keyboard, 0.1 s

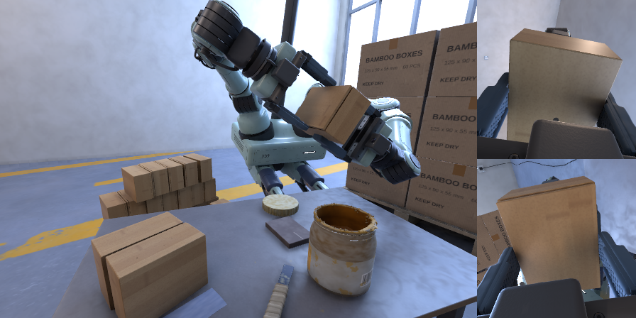R 149 15 469, 81 54 21, -53 84 -13, 87. L 193 43 472, -81 -54 -21, 53 -84 13, 90. Camera 292, 0 26 97, 100 1 0

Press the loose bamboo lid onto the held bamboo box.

R> d4 f3 w1 x10 L> x10
